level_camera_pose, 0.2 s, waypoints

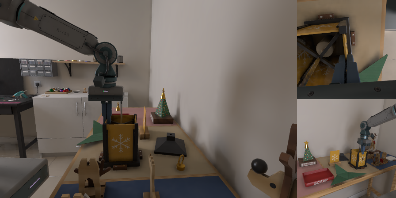R -140 185 520, 0 100 -1, -99 -1 -11, 2. Camera 327, 1 20 98, 100 -3 0
R465546380500600499401499489002

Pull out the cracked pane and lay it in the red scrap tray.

R465546380499600499401499489000
